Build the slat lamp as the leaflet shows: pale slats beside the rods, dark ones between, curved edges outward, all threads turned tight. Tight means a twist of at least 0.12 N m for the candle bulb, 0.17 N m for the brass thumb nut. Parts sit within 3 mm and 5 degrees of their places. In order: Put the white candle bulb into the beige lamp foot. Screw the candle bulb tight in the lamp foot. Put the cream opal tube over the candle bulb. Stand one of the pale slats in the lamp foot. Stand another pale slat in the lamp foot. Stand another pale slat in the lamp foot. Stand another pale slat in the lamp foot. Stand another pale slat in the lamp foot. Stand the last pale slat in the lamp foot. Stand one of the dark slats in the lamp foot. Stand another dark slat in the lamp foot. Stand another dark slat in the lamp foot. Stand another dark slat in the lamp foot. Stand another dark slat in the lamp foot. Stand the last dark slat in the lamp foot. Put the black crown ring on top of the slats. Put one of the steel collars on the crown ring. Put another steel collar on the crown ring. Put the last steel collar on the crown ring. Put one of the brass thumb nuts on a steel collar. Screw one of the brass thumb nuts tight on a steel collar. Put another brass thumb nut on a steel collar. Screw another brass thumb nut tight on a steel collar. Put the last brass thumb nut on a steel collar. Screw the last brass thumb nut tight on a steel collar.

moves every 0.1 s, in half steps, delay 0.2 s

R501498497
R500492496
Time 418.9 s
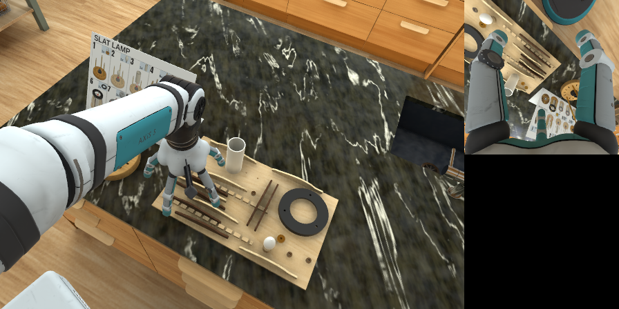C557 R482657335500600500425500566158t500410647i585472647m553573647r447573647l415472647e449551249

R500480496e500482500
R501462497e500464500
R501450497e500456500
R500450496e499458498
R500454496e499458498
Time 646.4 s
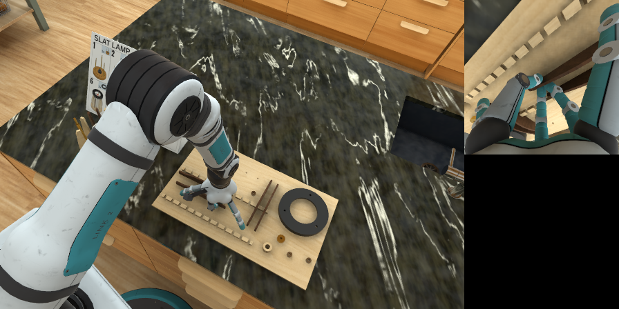C557 R501730355496600502548501588006t500490648i610464631m507509647r493509647l391464632e478575318

R487444504511500517500
R483440506510500520500
R478442509510500520500
R473444513510500520500
R471452514510500520500
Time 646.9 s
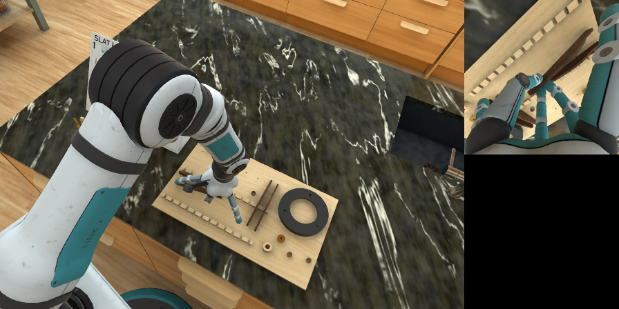C557 R497717357482598510548500588006t500490648i610464631m507509647r493509647l391464632e477568312

R474460511509500518500
R479470508506500513500
R485480505504500509500
R490490503
hold
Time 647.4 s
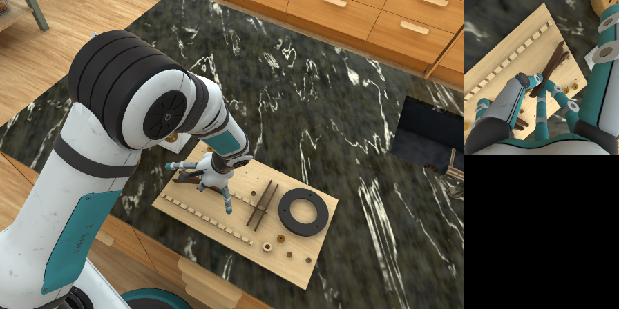C557 R490706361469594517548500588006t500490648i610464631m507509647r493509647l391464632e475562307

hold
hold
Rt500505497i499501501m497495497r503496497l501501502
Rt500507496i497501503m496494497r504495497l503502503
Ri496502504m496493496l506502505
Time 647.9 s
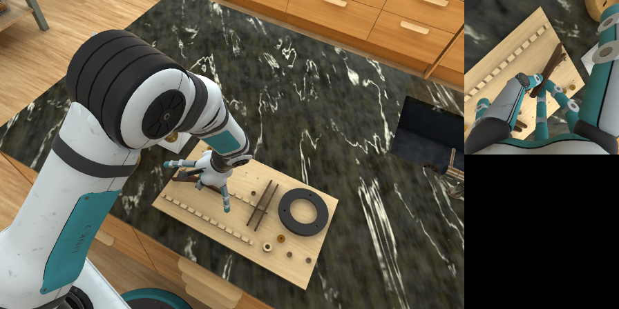C557 R489706361468593517548500588006t500490648i609464632m506509647r493509647l391464632e475562307

Ri494502504l506502505
Ri494502505l506502505
Ri494502504r504496497l506502504
R501492497i494502504l504501503
R500462496498500496500i494502504
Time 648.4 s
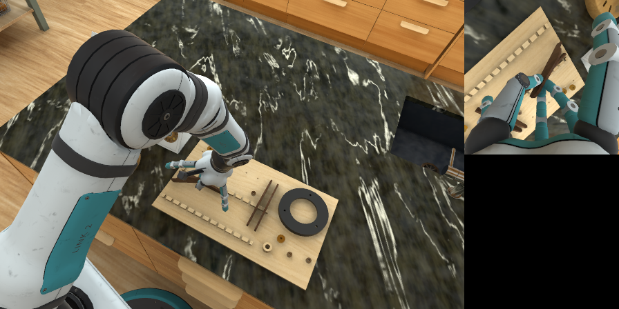C557 R489706361468593517548500588005t500490647i603467637m506508647r493509647l398467639e475562307

R498432496496502491500i494502504l502501501
R492424502491514482500i495502503l501500500
R487432509485526474500
R480446514482530473500l502501501
R476464519481532476500l504501502
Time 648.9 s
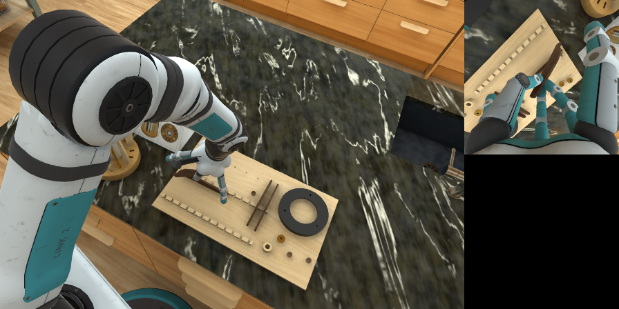C557 R488691362481597513557500582005t500490647i594470642m506508647r493509647l402468640e464551301

R473476522481532476500
R471482526479534477500l504501502
R466488526476540479500
R463494530474544479500
R459496534470552479500
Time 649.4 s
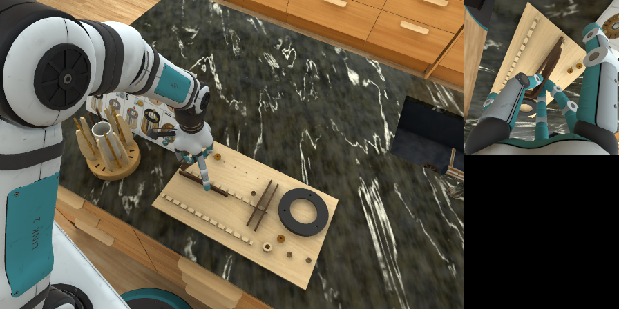C557 R482685368502600498577499564005t500490647i594470643m506508647r493509647l406469642e454549302

R455500540465562479500
R451502545463570485500
R447502547464578491500
R446500547475584499500
R443500547487586502500
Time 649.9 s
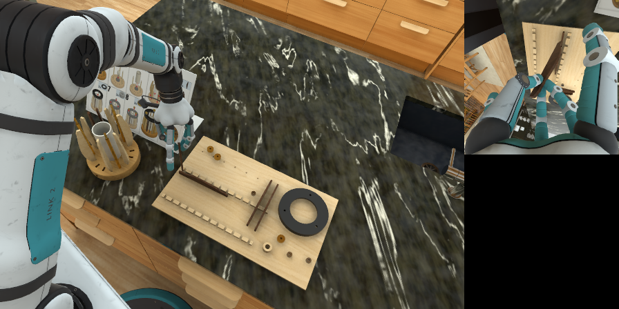C557 R469685379505592460600497506005t500490647i594470643m506508647r493509647l407469643e448566324

R443500547496588502500
R441500548501590502500
R437500549502590504500
R432500552502590504500
R425502547501582502500
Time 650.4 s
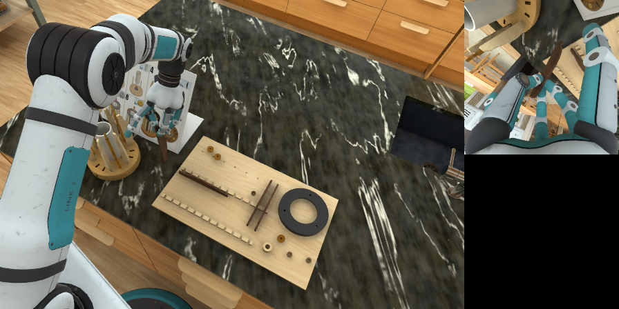C557 R452685394471589464573497432005t500490647i594470643m506508647r493509647l407469643e451576331

R420502536503572501500
R426504517503554501500
R436506498503534501500
R450506489503516501500
R462504488
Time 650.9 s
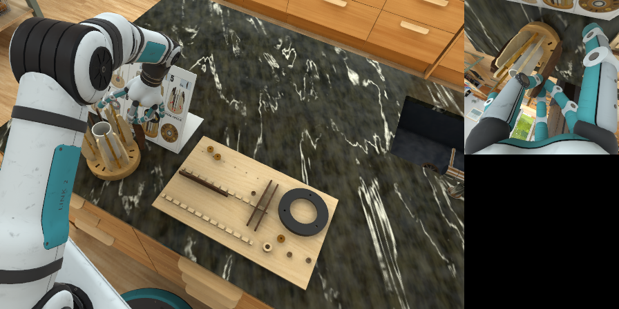C557 R431687402456589485526497403005t500490647i594470643m506508647r493509647l407469643e446572329

R478502491
R493498495r504497498
hold
hold
hold
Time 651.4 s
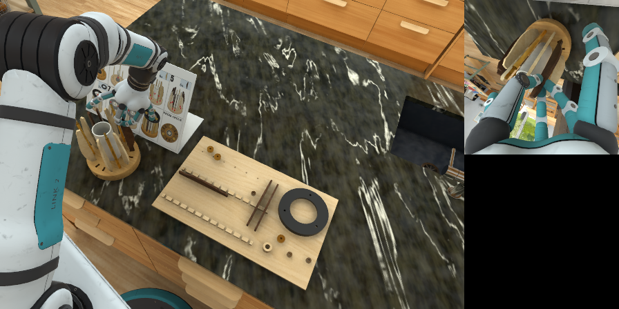C557 R426688401456589487523497403005t500490647i594470643m506508647r493509647l407469643e443571329

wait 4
R496498496
R490498494
R492498493
R497500495
hold
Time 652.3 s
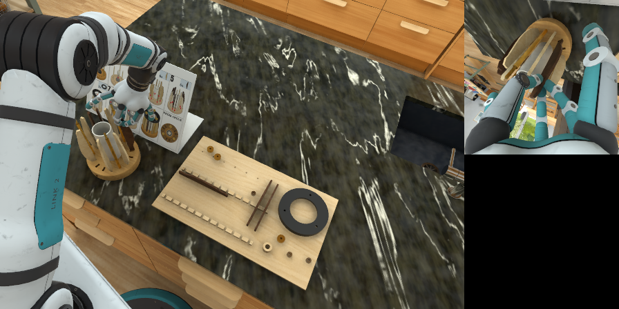C557 R425688401455589487523498403005t500490647i594470643m507508647r493509647l407469643e443570328

R499502498
R499504498
R500506496
R500506496
R501506497
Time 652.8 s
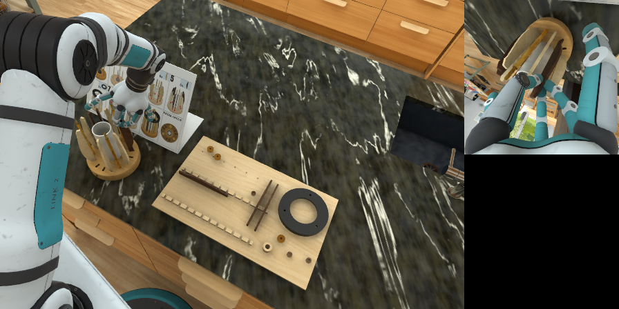C557 R425689401455589487523498403005t500490647i594470643m507508647r493509647l407469643e443571329

hold
hold
R500498496
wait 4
R504510498499502503500
R506520499497504504500
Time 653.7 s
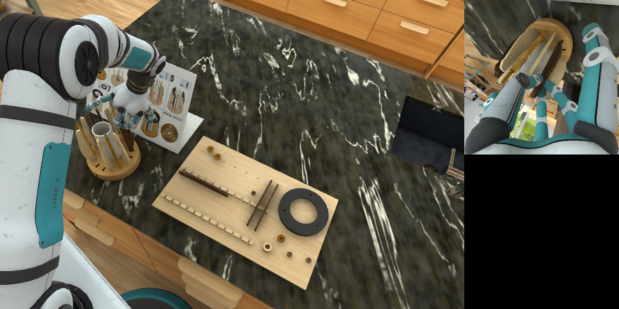C557 R425691401455589487523498403005t500490647i594470643m507508647r493509647l407469643e443572329

R506522499497504504500
R504516500499504503500
R503508496
Rt500505497m496495497r503497498
Rt500502499m499498499r501499499
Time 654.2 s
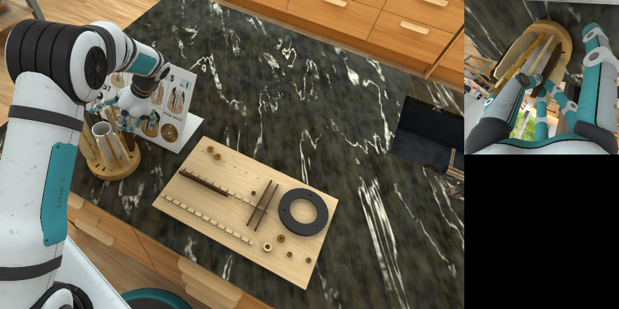C557 R426696401453587487521496402005t500490647i594470643m507508647r493509647l407469643e444575332

R501498497t500499500m500501500r500501500
hold
Rt500499500m501501500r499501500
Rr499501500
Rt500497500m502502500r498503500
Rt500497500m502503500
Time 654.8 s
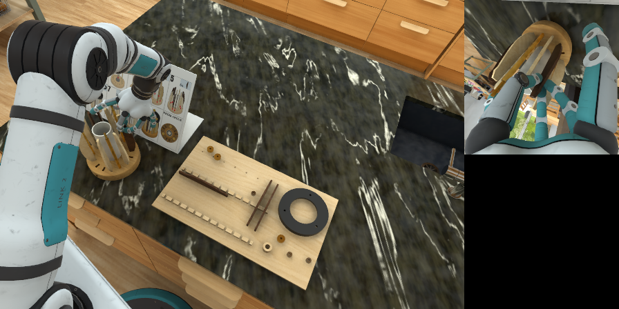C557 R426696401453587487520496402008t500488648i594470643m508509648r492510647l407469643e444575332

Ri504498498r499502500l495499497
Rt500499499i511496493m500501499r500500499l489497493
Ri514495490l487496492
Ri512496491l489496492
Ri509497493l490497492
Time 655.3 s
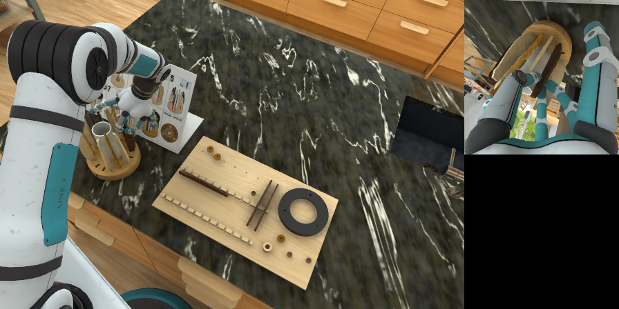C557 R426696401453587487520497402014t500486647i597468641m509512647r491512647l403468641e444575332

Ri506498495
Ri504499497
R503492496l497499498
R520468499500494500500
R540448500501484497500
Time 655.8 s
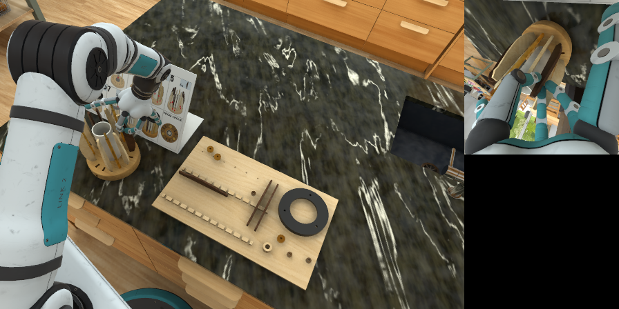C557 R426696401453587487520497402013t500486647i612464630m509511647r491512646l389464631e444575332

R568466488504456491500
R584502471507430487500
R580528464509418487500
R569538463511414486500
R561538465513412487500
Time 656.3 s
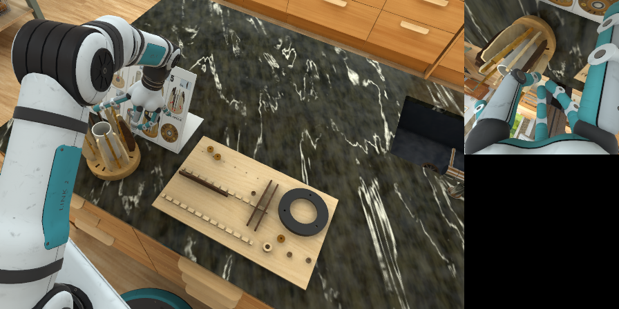C557 R442691398466591475555498417013t500485647i613464629m509511647r491512646l387463629e448576331

R558538464515412490500
R556536465517412494500
R556536465518412495500
R556536465520412499500
R558536464519412502500
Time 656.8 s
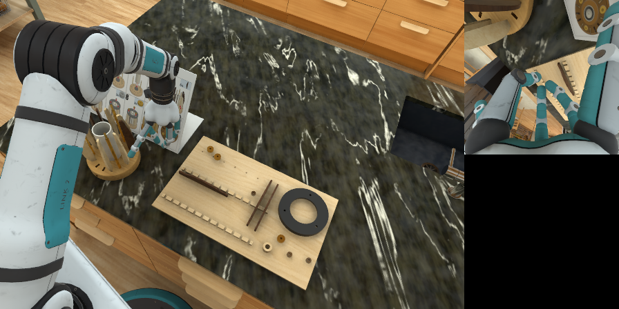C557 R459702389497596473598499482013t500485647i613464630m509511647r491512646l387463629e447573330

R560536463518412504500
R563538464517416507500
R563538464513424509500
R561536465512430510500
R559534466509438509500
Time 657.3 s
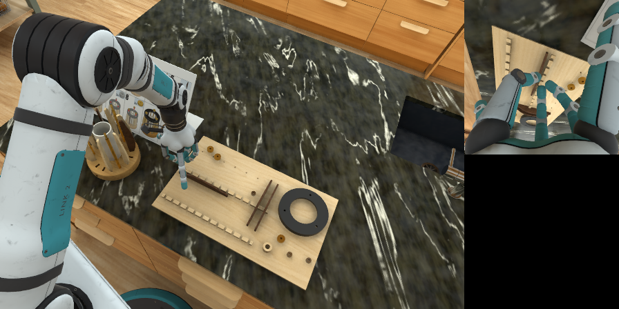C557 R475712380506600493581499558013t500485647i613464630m509511647r491512646l387463629e455569325

R557534467506448508500
R546528472505462506500
R524512486504480503500
R505502493500494500500
hold
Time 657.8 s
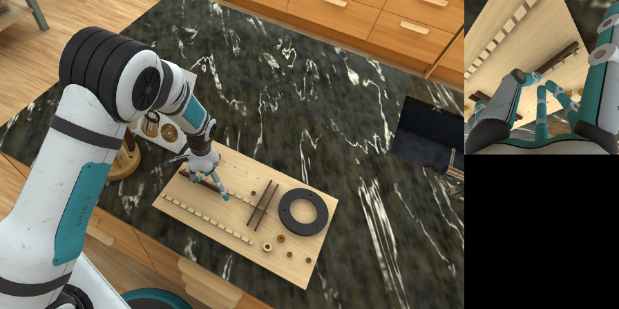C557 R489721373500600501546499589013t500485647i613464630m509511647r491512646l387463629e466572323

hold
hold
hold
hold
R499508498
R499518498498500501500
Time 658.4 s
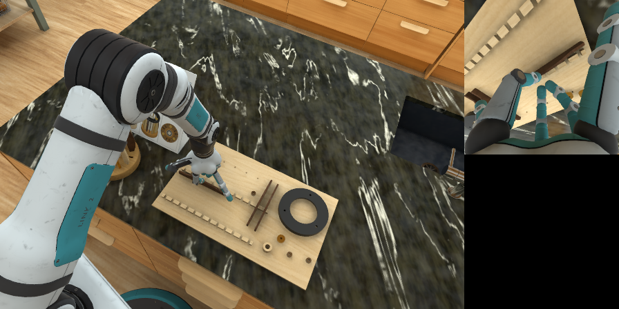C557 R489721373501600501545499589013t500485647i613464630m509511647r491512646l387463629e466573323

R501522497
R501520497
R501518497
R501516497
R500512496
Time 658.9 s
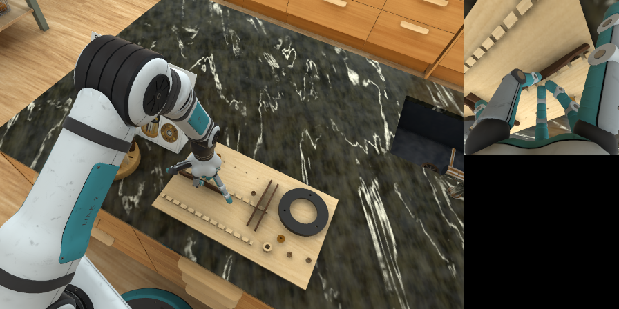C557 R489727373500600500545500589013t500485647i613464630m509511647r491512646l387463629e467577326

R499506498t500502500m499499500r501499500
Rt500505500m497496500r503496500
hold
R500498496t500505500m497496500r503496500
Rt500501500r503496500
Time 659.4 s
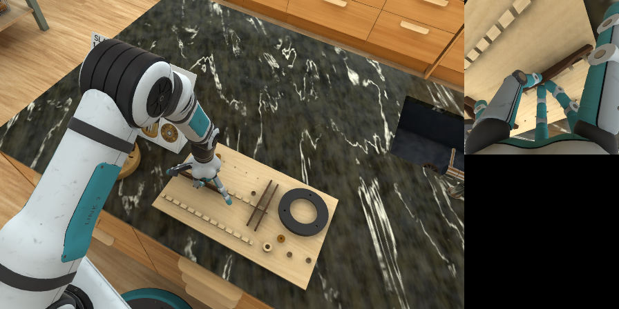C557 R489729373500600500545500589008t500489647i613464630m507509647r493510647l387463629e467578327

Rt500502498m498498498r502498498l501500501
Rt500502498i499500501l502501502
R501498497i498500502r501499498
R500496496l502501502
R497496490l502500502
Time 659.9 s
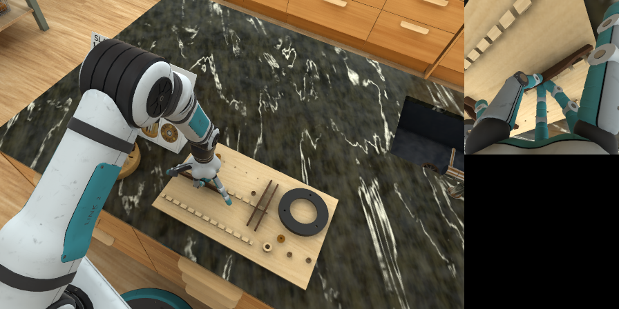C557 R489729373500600500545500589006t500489647i612464630m507509647r493509647l389464631e467578327

R494496483i499501501
R492496479l501500501
R491498482
R494500487i499500501
Ri498500501
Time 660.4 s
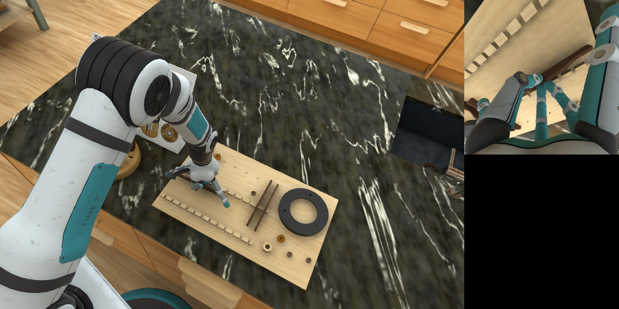C557 R488729370500600500546500589006t500489647i610465632m507509647r493509647l391464632e467577326

Ri499500501
R501500497t500502499m499499499
Rt500501500i501500499m499500500r501500500
Rt500499500m500501500r500501500
Rr499501500
Rt500499500m501501500
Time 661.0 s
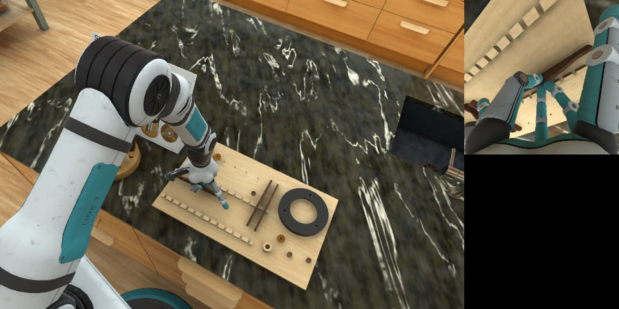C557 R488729369500600500545500589007t500489647i609464632m507509647r493509647l391464632e467577326

Rt500498500r499501500
Rt500497500m502502500r499502500
Rt500498500m501502500l499500499
Rl498499498
Ri503499498l497499497
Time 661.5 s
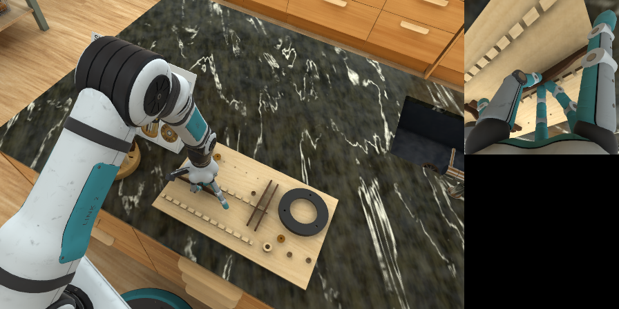C557 R488729369500600500545500589013t500486647i605466636m509511647r491511647l391464632e467577326

R502494495i504499497
R509474491
R522454487i504498496l496499497
R549462473i504498496
R572484461502500499500l498500498
R574500461l499500499
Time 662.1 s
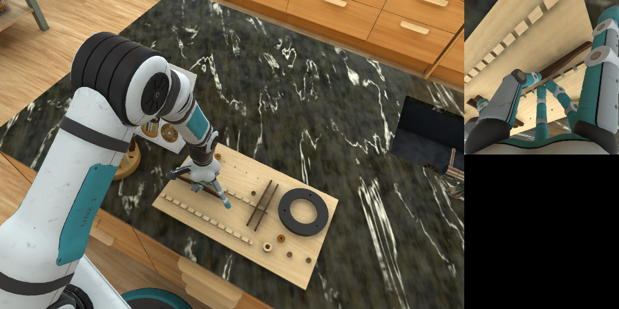C557 R491723368500600500545500589013t500486647i609465633m509512647r491512647l389464631e469572321

R560502468i504499497
R533500481
Ri502500498
hold
hold
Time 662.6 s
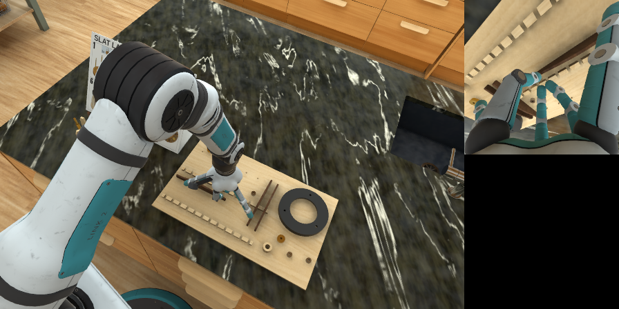C557 R506723360500600501545499589013t500486647i612463630m509512647r491512647l387464629e476572317

hold
hold
hold
R492512502
R483526506
R484534508
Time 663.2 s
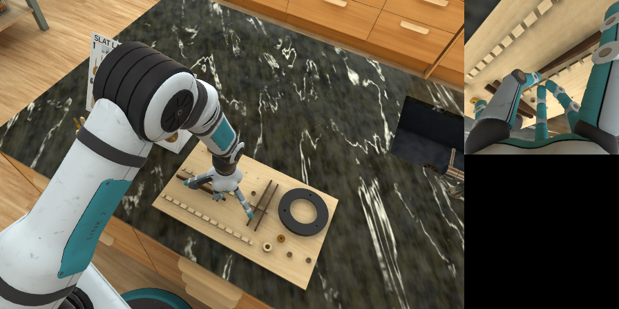C557 R505724361501600501546499589013t500486647i613464629m509512647r491512647l387464629e475573318

R488534504499498503500
R495528498
R499520498
R501510497
R500506496
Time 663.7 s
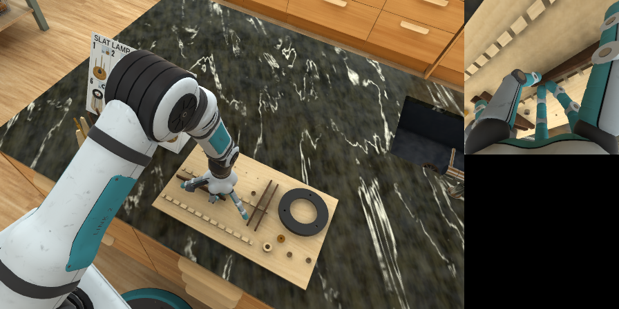C557 R502732362499600500545500589013t500486647i613464629m509512647r491512647l387464629e476580322

hold
hold
Rt500503500m498498500r502498500
Rt500506500m496495500r504496500
Rr504495500
Rt500506499m496495499r504495499
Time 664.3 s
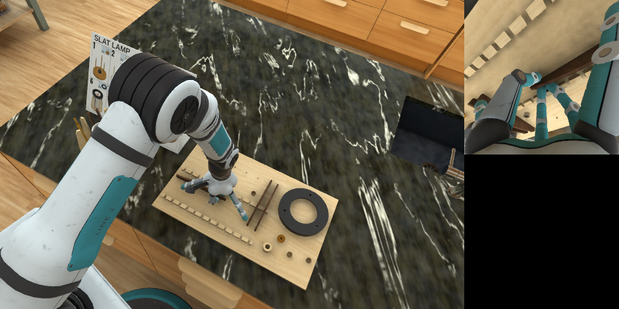C557 R502733362499600500545500589011t500487647i613464629m508511647r492511647l387464629e477580322

R499498498t500502498m498497498r502498498
Rt500502498i498500502m498498498l501500501
Rl502501502
R501500497i497501503l503501502
R501502497i499500501l502501502
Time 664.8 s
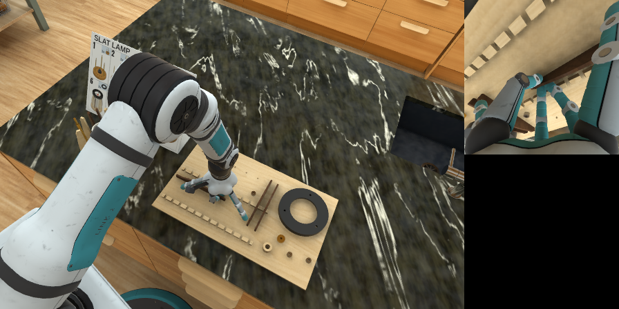C557 R502733362499600500545500589006t500489647i612463629m507509648r493509647l388464629e476580322

R501496497
R501488497
R499478498502500504500
R497468499503500505500
R493458499504500507500
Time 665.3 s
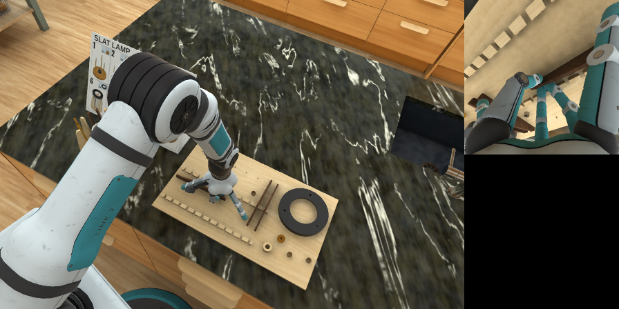C557 R502732362499600500545500589006t500490647i611464631m507509647r493509647l390464632e476579321

R489446501504500509500
R483440506505500511500l501500501
R478436509506500513500
R472438512506500513500
R469440513506500513500l499500499
